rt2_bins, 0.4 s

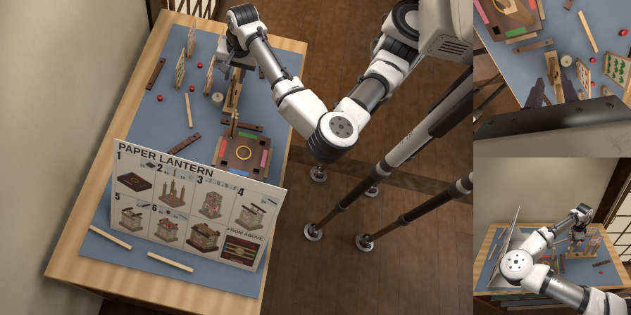R 644 65 977, 0 0 -100, 100 -1 0, 32. Base. Camera 575 753 1852, 1 -44 -90, -97 -21 10

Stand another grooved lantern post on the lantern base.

0 128 128 104 128 128 128 180 128 128 128
